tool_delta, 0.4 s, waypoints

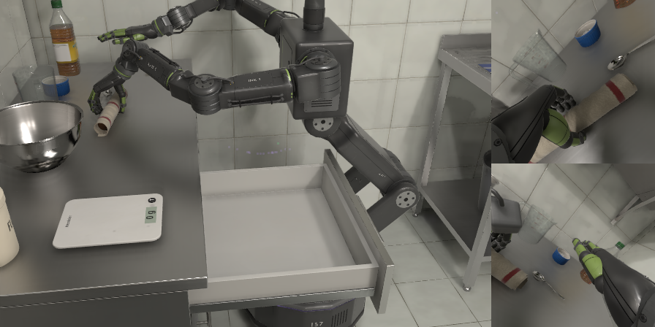R -412 541 1638, -46 89 -3, -88 -46 -9, 29, tips 56 104 74, 27 143 97, 4 153 102, -18 145 97, -40 123 85. L -437 645 1434, -3 100 -2, 100 2 -7, 56, tips 15 -11 125, 21 -82 125, 4 -82 125, -13 -83 122, -27 -85 110. Base. Camera 1572, 0 51 86, 100 1 0

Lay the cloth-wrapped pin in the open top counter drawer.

R500500500500500500501t500500500i500500500m500500500r500501500l500500500 L500500500500500500474t500488500i500515500m500514500r500515500l500512500 B500500500
